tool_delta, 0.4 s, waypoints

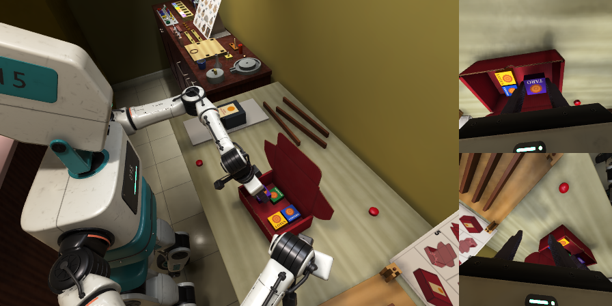R 132 703 244, 27 92 29, -87 10 49, 70. L 30 793 511, 30 94 17, -48 0 88, 51. Base. Camera 874, -8 74 67, 99 11 0

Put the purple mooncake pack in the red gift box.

R500500500 L514500558500500500497 B500500500
